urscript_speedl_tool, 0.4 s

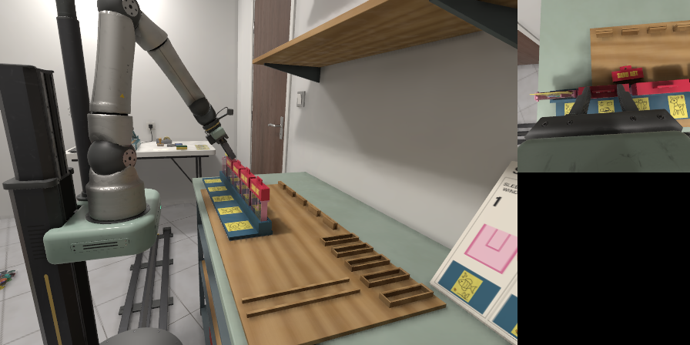R -106 201 1031, 51 85 17, 32 0 -95, 49. Base. Camera 364, 1 26 97, 100 -3 0

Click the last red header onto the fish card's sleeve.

speedl(in_tool([0.009, -0.001, -0.036, 0.00, 0.00, 0.00]), a=5)
rq_move(142)
set_base([0.000, 0.000, 0.000])
